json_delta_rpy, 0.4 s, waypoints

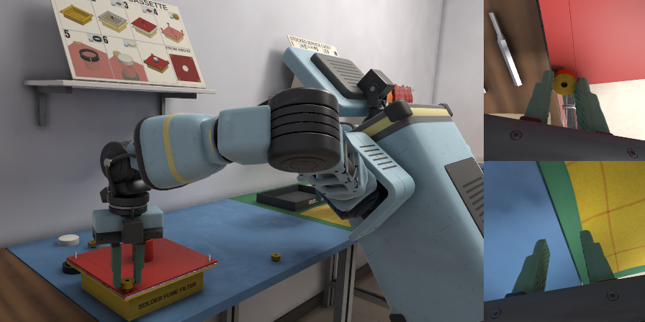R 397 -199 91, 0 -1 -100, -9 -100 1, 35. L 293 634 95, 0 2 -100, -35 -94 -2, 25. Base. Camera -293 997 410, 66 -74 -15, -74 -67 4

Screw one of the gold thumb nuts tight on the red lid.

{"right": {"position": {"x": 0.1, "y": 0.1, "z": -0.1}}, "left": {"rotation": {"roll": -0.3, "pitch": 0.4, "yaw": -37.3}, "grip": 0.19}, "base": {"forward": -0.1, "left": 0.0, "turn_left": 0.0}}
